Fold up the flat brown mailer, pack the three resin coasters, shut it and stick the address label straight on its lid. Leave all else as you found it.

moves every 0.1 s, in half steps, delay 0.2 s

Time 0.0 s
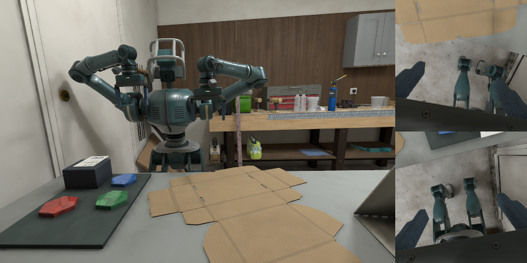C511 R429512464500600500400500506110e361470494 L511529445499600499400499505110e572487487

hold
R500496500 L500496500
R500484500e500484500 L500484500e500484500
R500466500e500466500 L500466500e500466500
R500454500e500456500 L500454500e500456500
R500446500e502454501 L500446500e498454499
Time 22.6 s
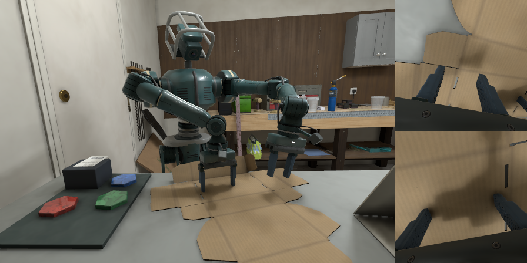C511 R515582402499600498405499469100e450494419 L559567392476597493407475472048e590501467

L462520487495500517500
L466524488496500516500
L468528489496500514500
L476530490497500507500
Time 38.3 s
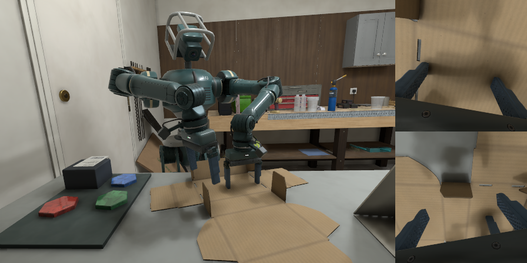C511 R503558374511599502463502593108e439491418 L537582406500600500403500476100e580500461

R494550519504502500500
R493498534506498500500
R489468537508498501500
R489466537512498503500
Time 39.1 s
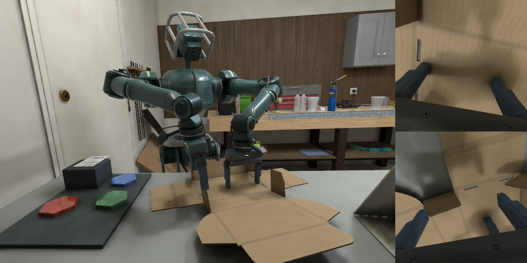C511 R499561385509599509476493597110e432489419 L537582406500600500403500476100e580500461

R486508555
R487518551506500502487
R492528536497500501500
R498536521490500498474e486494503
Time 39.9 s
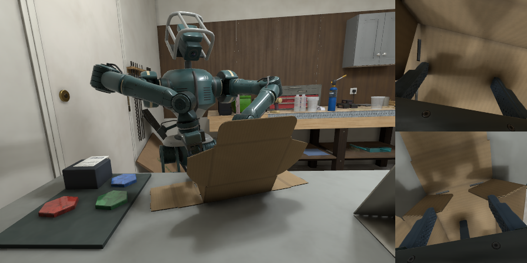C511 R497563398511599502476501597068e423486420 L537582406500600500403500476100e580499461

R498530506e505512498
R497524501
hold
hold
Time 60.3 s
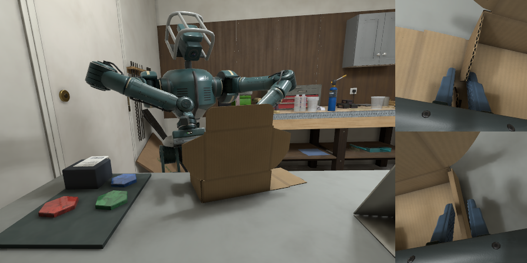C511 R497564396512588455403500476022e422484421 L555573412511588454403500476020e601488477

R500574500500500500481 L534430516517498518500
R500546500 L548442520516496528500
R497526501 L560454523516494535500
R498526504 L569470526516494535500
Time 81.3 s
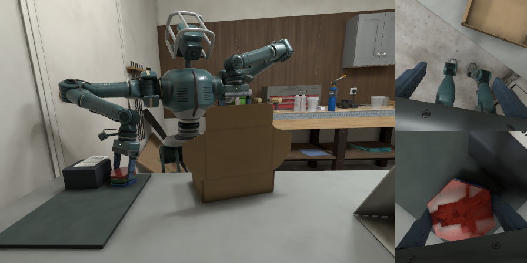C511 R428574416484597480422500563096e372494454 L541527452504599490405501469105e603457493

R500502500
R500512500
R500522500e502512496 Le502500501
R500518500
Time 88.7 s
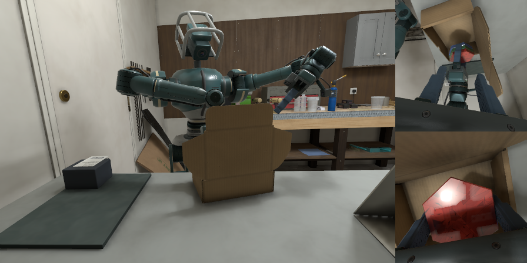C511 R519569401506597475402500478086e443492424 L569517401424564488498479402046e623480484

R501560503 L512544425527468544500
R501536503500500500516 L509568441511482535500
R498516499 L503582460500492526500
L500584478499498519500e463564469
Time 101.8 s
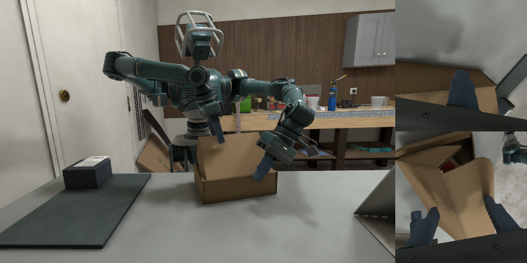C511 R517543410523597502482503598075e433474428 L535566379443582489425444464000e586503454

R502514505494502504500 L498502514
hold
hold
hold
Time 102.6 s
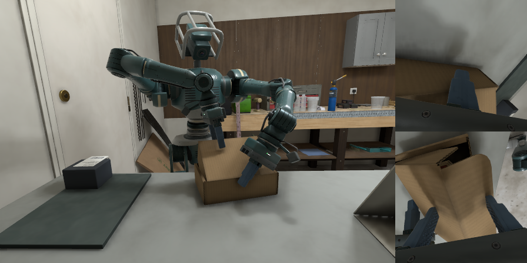C511 R518549411520597489484515598073e436472428 L530568381444582489425444465000e588502454

R502524486482504497500
R502524490482502497500e511494500
R501522498484502498500
R499520502488502497503
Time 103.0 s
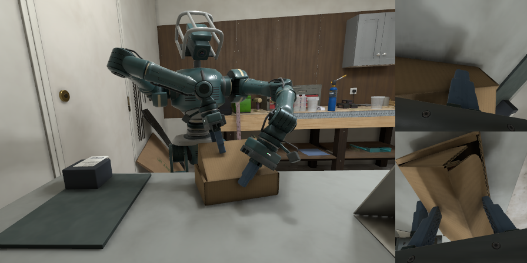C511 R518553408522595477487527595066e437472428 L530568381444582489425444465000e588502454

R500522506490502498500
R498520510494502500517
R500512515517496505500
R501504520542492509520
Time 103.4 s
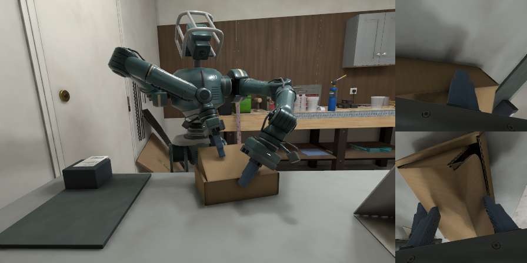C511 R518558409523592468488535593078e439472427 L530568381444582489425444465000e588502454

R500504522543492507500 L500500500
R498510521531494504500
R499516517516496502500
R500522511
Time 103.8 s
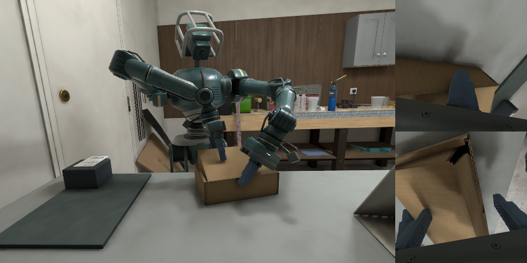C511 R518559413519598493483510598099e438476426 L530568381444582489425444465000e588502454

R500524506
R500522504
R500520504
R501518503
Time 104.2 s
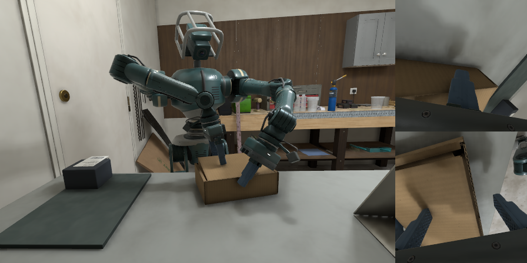C511 R518562414519598495482508598098e439479426 L530568381444582489425444465000e588502454

hold
R500504500
hold
hold
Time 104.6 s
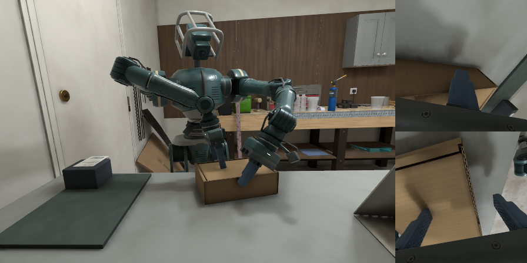C511 R518565415519598495482508598098e439480425 L530568381444582489425444465000e588502454

R485456500521506481460
R466410499539514458460 L501496498502498501500
R441396497544520445460 L508472492506492496500
R426408500544526440460 L517448485513484490540
R431432500546532437460 L519434486518476488500
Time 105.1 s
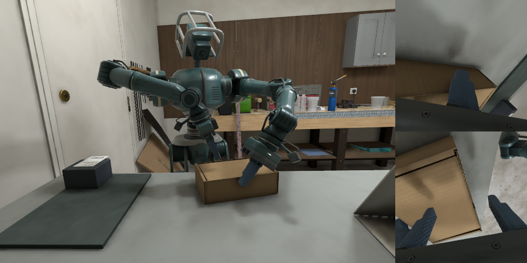C511 R511551415543589514491489599074e417484430 L530566380445583489426445461000e588500454

R440454499546534435461e387564579 L514432493520470489500
R447466498545540434500 L509436499522460489500
R447468498542546435500 L507440509526452489500
R440470499540552439500 L517442527529448488500
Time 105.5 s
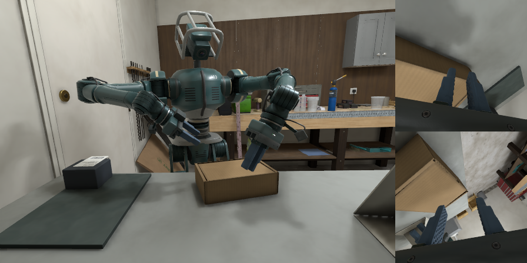C511 R496539415587545519505453588034e392497447 L534550378456589490436461433032e586489453

R434470498537558448500 L529450540526450489533
R432474498531560461500 L540464545520454493500e536438528
R432476498527556472500 L543478544515458495500
R430478497527558481500 L545484543515460495500
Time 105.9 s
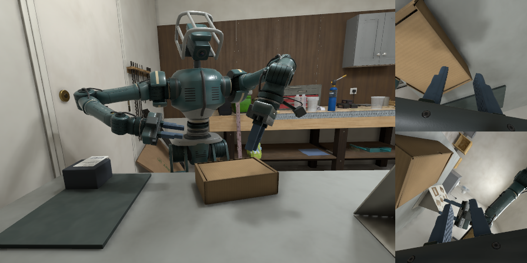C511 R484534415599513490516431571026e377502470 L539540386465593492460477411050e590475457

R424478496529562493500 L549486544512456496500
R415480497532564500500e478450610 L552488547510452496500
R405482500543564507500 L558488554512448496500
R400486500553560509500 L563490556512446496500e554476553
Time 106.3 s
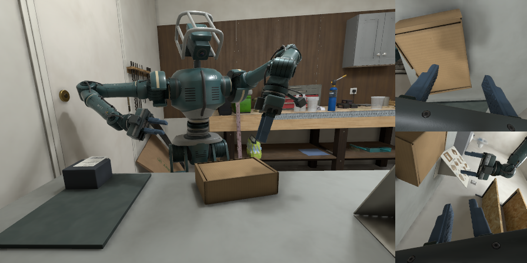C511 R463529414581516444541416536026e371491492 L552537397472595489496488401070e600466466

R403500499549552503500 L568492561513444495500e563494556
R414512494535542493500 L568494561513446495500e562508558
R437518491523528475500 L565496557512452496500e554508557
R464522492513518458500 L561494551510456496500e548510552
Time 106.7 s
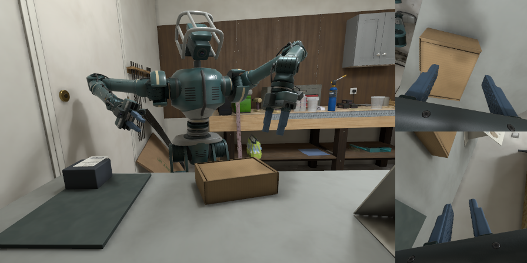C511 R445529414559535428546411494026e372482512 L565536409479597488532495405070e612464478

R477526493509516452500 L554496546509460495500
R479524493508514454500 L546498541508466497500e531508541
R486516496506508470500 L529500525505480498500e520510525
Le506506507
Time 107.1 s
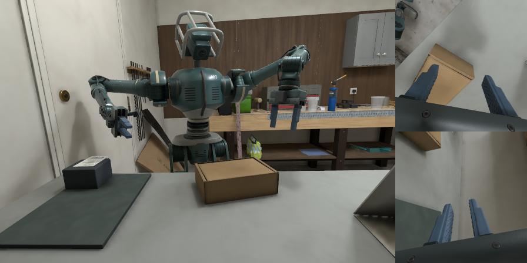C511 R438535413560521422510402481026e371486513 L578534420486598489560500420070e621465489

hold
hold
hold
R500500500
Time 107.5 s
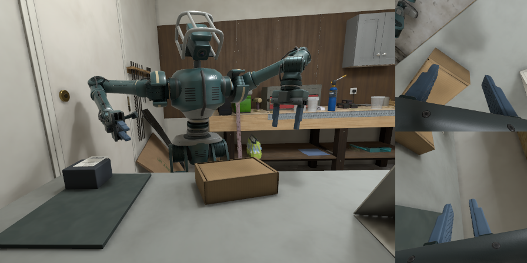C511 R438535413560520422508402481026e371486512 L578535420486598489561500421070e622466490

B500500497
B500500487
B501500472
B501500457
B501500445
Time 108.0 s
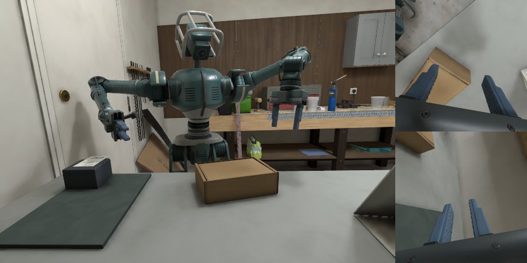C511 R435535415558520421508402481026e371486517 L575535418486598490559500419070e621466485

B501500436
B501500432
B501500430
B501500433
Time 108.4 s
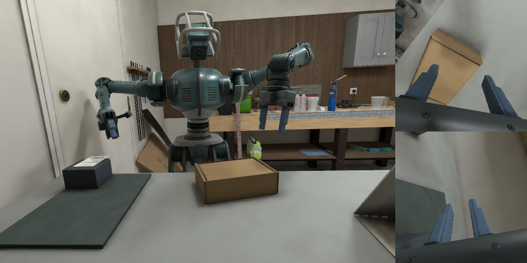C511 R414535430541520411504402480026e371486541 L552535405484598493541500409070e611466463

B501500439
B501500449
B501500462
B501500476
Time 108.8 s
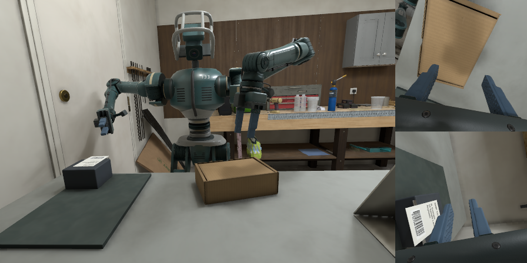C511 R398535447523520405500402479026e377486565 L528535397483599496523500403070e597466443

hold
hold
hold
hold
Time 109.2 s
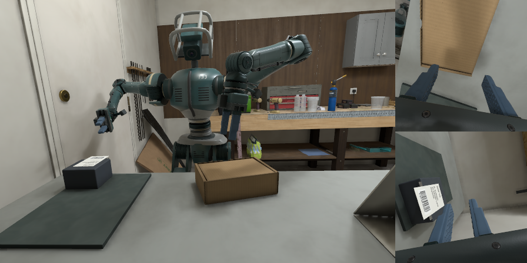C511 R395535451519520404499402479026e378486570 L523535395483599497519500402070e594466439

hold
R499528497
R497556492
R495572485
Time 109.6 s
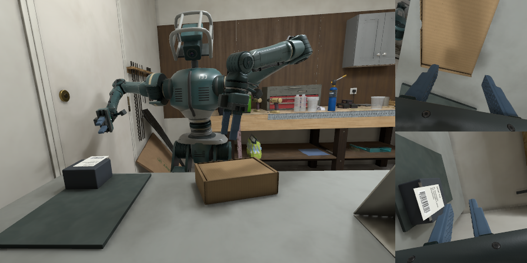C511 R395536451519520404499402479026e378487569 L523535395483598496519500402070e594466439

R497576481
R500574474501502498500
R502568464
R505552457
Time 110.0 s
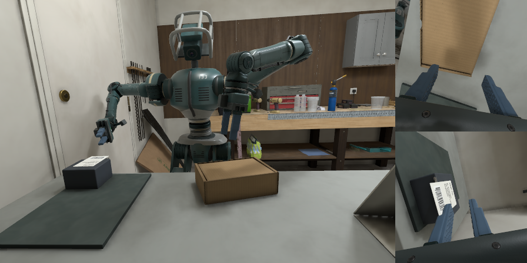C511 R395553447519520404499402479026e371494556 L523535395483598496519500402070e594466439

R508532456500500500488
R505512472
R502498490
R500494500
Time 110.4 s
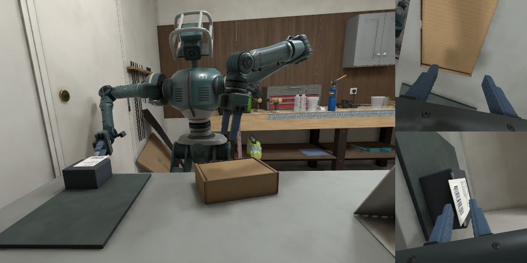C511 R396561439520520404499402479021e366498543 L523535395483598496519500402070e594466439

hold
hold
R500498500500500500486
hold
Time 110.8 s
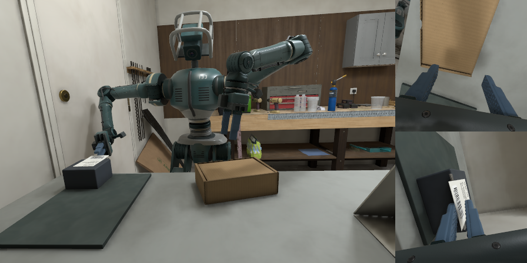C511 R396561438519520404499402479014e367498543 L523535395483598496519500402070e594466439

R500500500
hold
hold
hold
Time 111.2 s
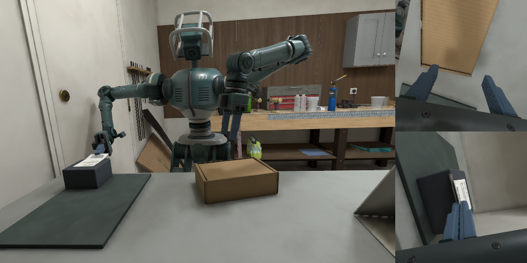C511 R396560438519520404499402479000e367498544 L523535395483598496519500402070e594466439

R499494513
R500484526
R503466536
R504448536
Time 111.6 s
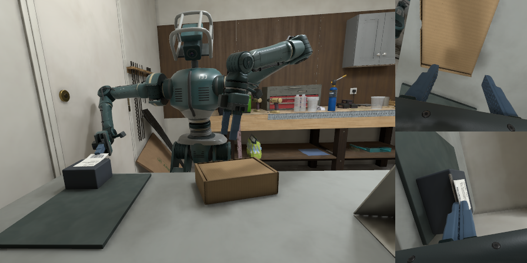C511 R396559441519520404499402479000e368497547 L523535395483598496519500402070e594466439

R502430538
R510424532501496503500
R549438507504484506500
R589460478509470510500
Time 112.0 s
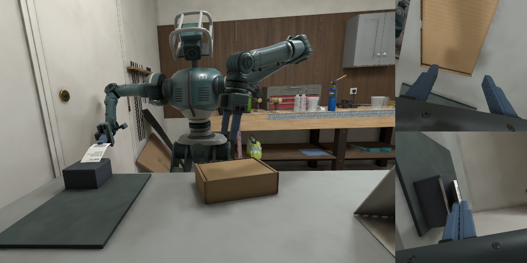C511 R396547448519521404499402479000e374491563 L523535395483598496519500402070e594466439

R611470466510462513500
R620472465506458516500
R623474464504456521500
R624478462503456525500
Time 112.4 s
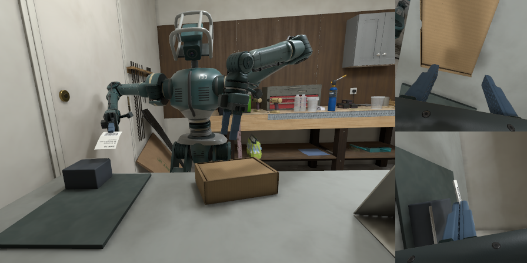C511 R419537443541529414515404475000e371492556 L523535395483598496519500402070e594466439

R624484462500458526500
R623490464499460528500
R623494464497468527500
R620498465496478524500e514526346
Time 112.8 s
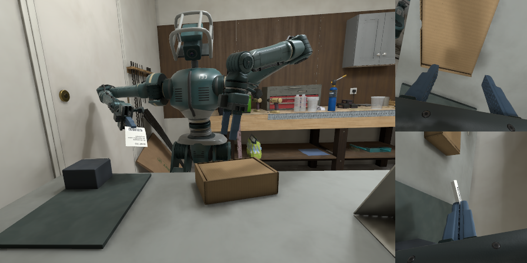C511 R443533436558539429538409481000e365498529 L523535395483598496519500402070e594466439

R621504464495490517500e535538343
R622510462494498508500e556550348
R620516461494506498500e575574366
R620518461496516488500
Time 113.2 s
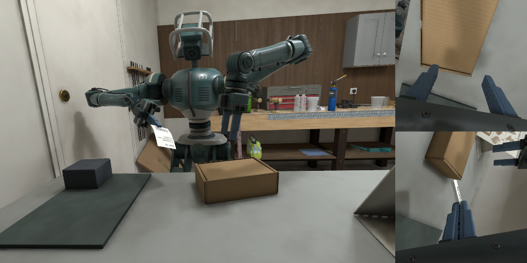C511 R470533427560547436554417490000e372506495 L523534395483598496519500402070e594466439

R617520464499524476500
R617524464503530467500
R608526465507538457500
R601528466507542451500
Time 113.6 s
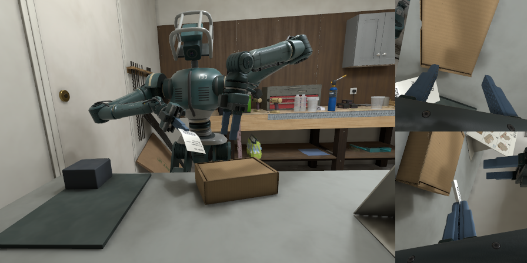C511 R496537419556539427543411486000e396529475 L523535395483598496519500402070e594466439

R588528471500536459500
R572526478494526474500
R541518489495514487500e561532510
R513510499
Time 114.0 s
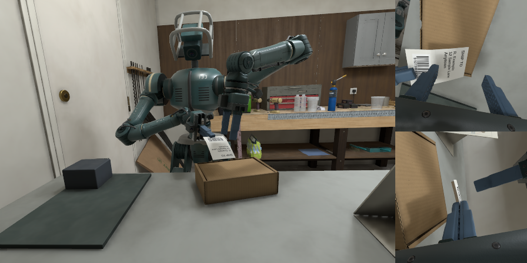C511 R518542412544523414508403478000e424551476 L523535395483598496519500402070e594466439

R500506500500500500500
hold
R500506500 L500504500500500500460
R503528503 L503518499500500500460
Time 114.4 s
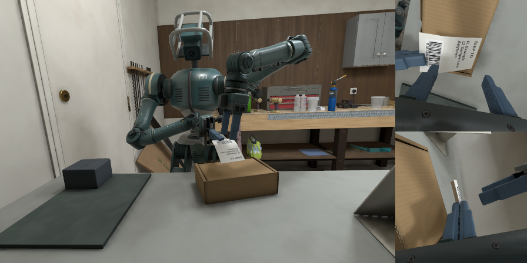C511 R521543411542520411504402480000e427552476 L523535395483598496519500402070e594466439

R504550506500502500500 L503536497500500500460
R502546505 L503546497500500500460
R501528503 L503550497500500500460
R499520502 L503552497500500500460e505536489
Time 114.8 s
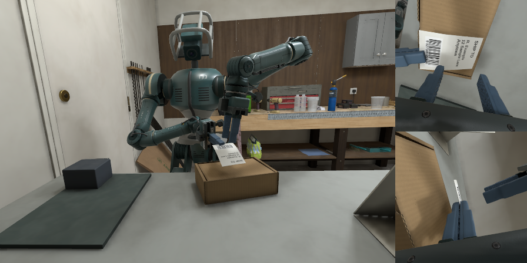C511 R522551412541520411503402480000e427555480 L524541395483599496519500402041e594469437

R498520504 L504552495
R500520504 L506550496
R500520506 L506548496
R498522506 L503544497
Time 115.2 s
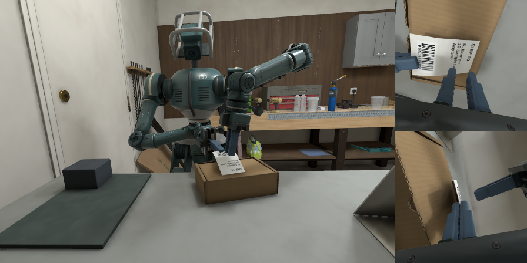C511 R522555413541520411504402480000e427557482 L525553394483599497519500402005e594475435

R498520506 L503542499
R501512503 L500536500
L499532502
R500500500 L499518502
